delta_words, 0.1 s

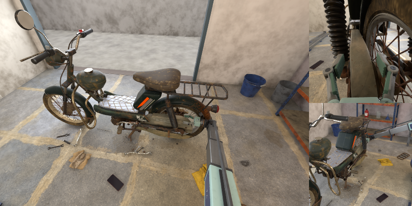R 272 945 866, -96 0 27, 27 0 96, 70. Base. Head 3 41. Camera 1358, 0 66 75, 100 0 0

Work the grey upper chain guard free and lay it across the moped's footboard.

R left 4 tipaway 0 B500500500
